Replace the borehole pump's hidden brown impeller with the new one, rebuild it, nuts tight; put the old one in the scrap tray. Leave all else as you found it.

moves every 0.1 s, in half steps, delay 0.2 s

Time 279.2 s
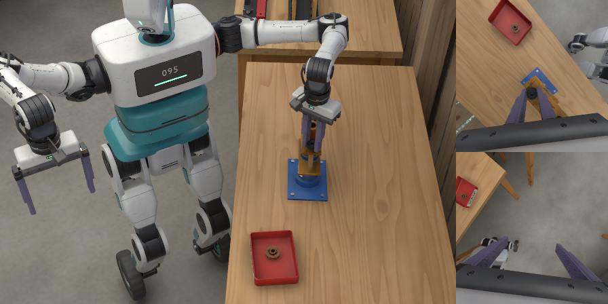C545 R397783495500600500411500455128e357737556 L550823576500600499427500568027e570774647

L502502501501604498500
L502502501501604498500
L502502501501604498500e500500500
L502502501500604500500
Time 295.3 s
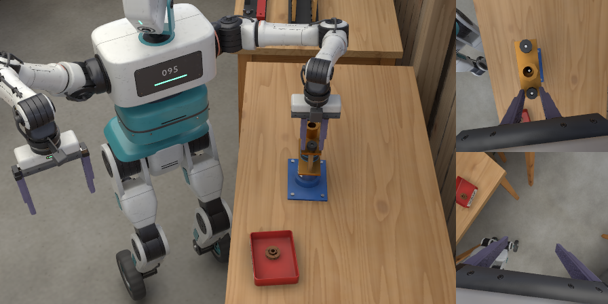C545 R397783495500600500411500455128e357737556 L550823576500600500600500494039e570778646

L500500500499392502500
L500500500499392502500
L500500500500392500500e499492502
L500500500500392500500
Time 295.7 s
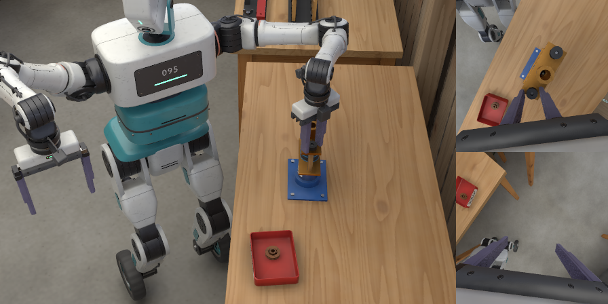C545 R397783495500600500411500455128e357736556 L550823576500600500577500563039e570776646

L500498500500392500500
L499500502500392500500
L500500500500394500500
L500500500500394500500e500490506
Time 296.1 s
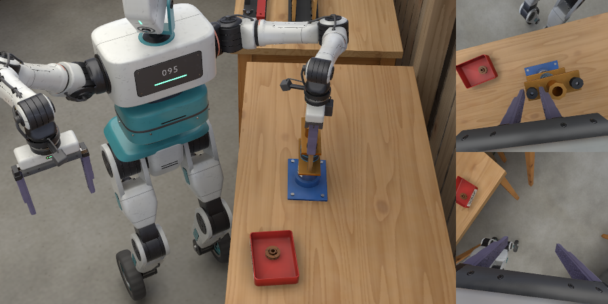C545 R396783495500600500411500455128e357737556 L550823576500600500506500600039e570775646

L500500500500392500500
L500500500500392500500
L500500500500392500500
L500500500498392499500
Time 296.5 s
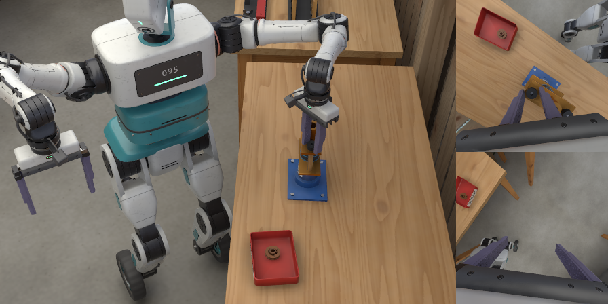C545 R396783495500600500411500455128e357737556 L550823577500600500432500573039e569774647

L500500500498392499500e499494502
L500500500500392500500
L500500500500392500500
L500500500500394500500e498490499
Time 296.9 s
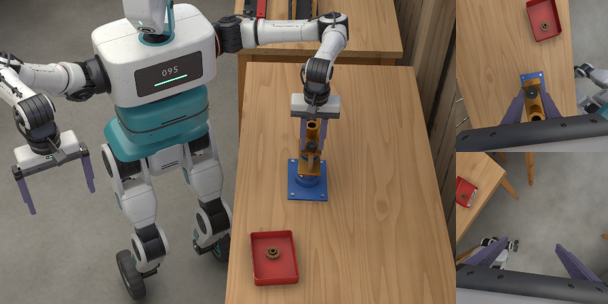C545 R397783495500600500411500455128e357737556 L550823577500600500400500500039e569773647

L500500500500394500500
L500500500500392500500
L500500500500392500500
L500500500500392500500e499490504
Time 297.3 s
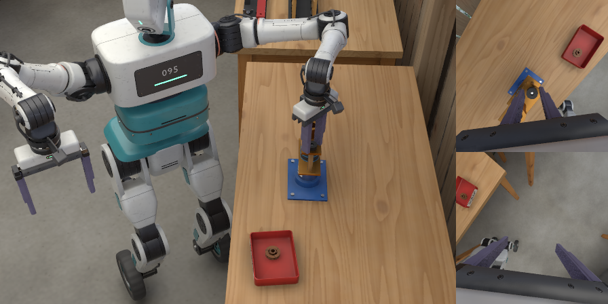C545 R397783495500600500411500455128e357737556 L550823577500600500431501427039e569771647

L500500500500392500500
L500498500500392500500
L500500500500392500500
L500500500500394500500
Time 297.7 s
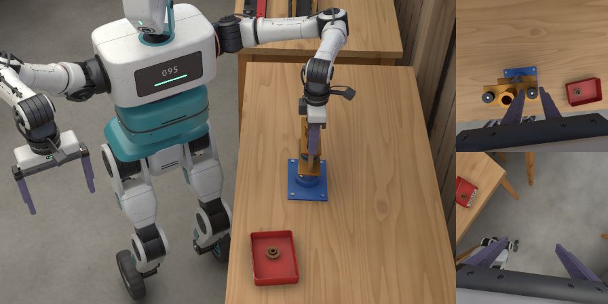C545 R396783495500600500411500455128e357737556 L550823577500600500506500400039e569770648

L500500500500400500500
L500500500500438500500
L500500500500478500500
hold
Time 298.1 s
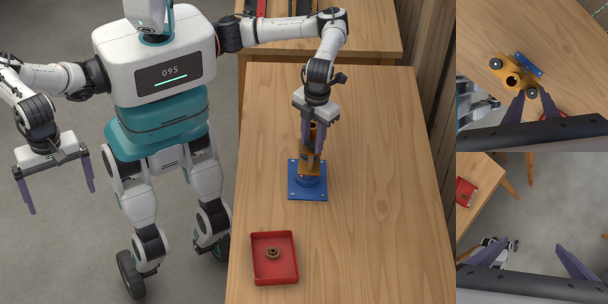C545 R397783495500600500411500455128e357737556 L550823577500600500576500435039e569769648

L500500500500500500461
hold
hold
hold
hold
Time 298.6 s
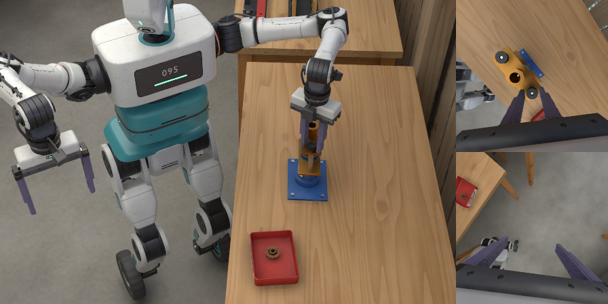C545 R397783495500600500411500455128e357737556 L550823577500600500582500442039e569769648

hold
L500500500500508500500e499494502
L500500500500546500500e499496502
L500500500500586500500
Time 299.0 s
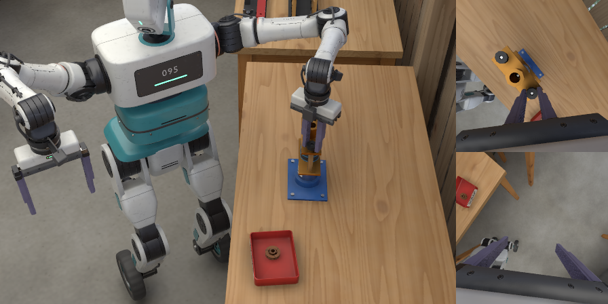C545 R397783495500600500411500455128e357737556 L550823576500600500582500442028e569769648

L500500500500604500500
L500500500500608500500
L500500500500608500500
L500500500500608500500e501504498
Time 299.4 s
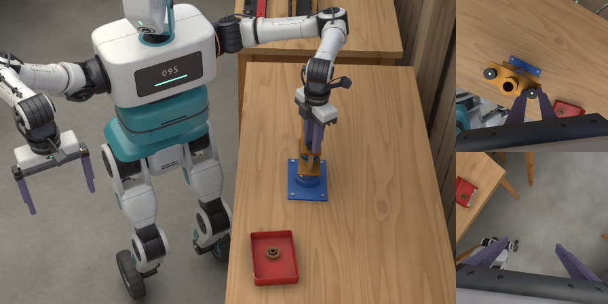C545 R397783495500600500411500455128e357737556 L550823576500600500540500409028e569770648

L499500502500608500500
L499500502500608500500
L499500502500608500500
L499500502500608500500e500500500
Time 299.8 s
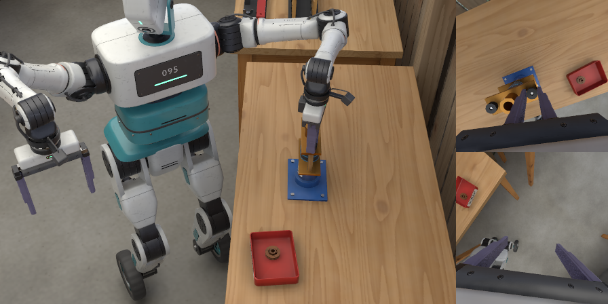C545 R397783495500600500411500455128e357737556 L550823576500600500461500408028e569771647

L499500502500608500500
L499500502500608500500
L499500502500608500500
L499500502500606500500
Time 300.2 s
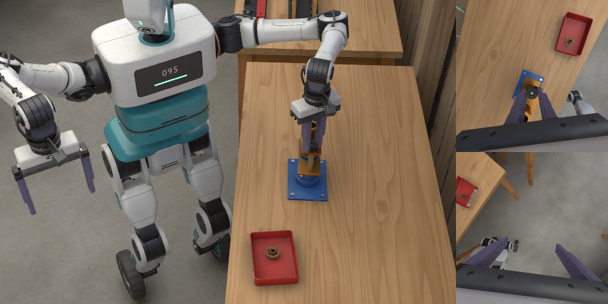C545 R397783495500600500411500455128e357737556 L550823576500600500406500466028e569772647

L499500502500606500500
L499500502500608500500e500500500
L499500502500608500500
L500500500500608500500
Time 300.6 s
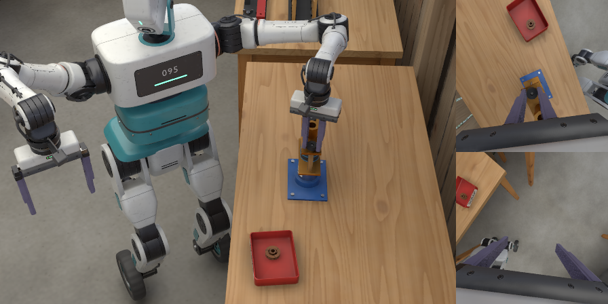C545 R397783495500600500411500455128e357737556 L550823576500600500410500545028e570774647

L500500500500608500500
L500500500500608500500
L500500500500608500500e500500500
L500498500500608500500
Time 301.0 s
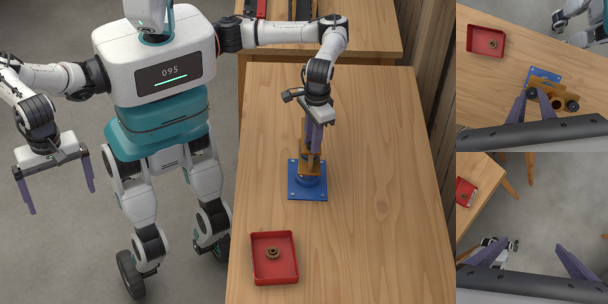C545 R397783495500600500411500455128e357737556 L550823576500600500472500596028e570775646

L500498500500608500500
L500498500500608500500
L500498500500608500500
L500498500500608500500e500500500
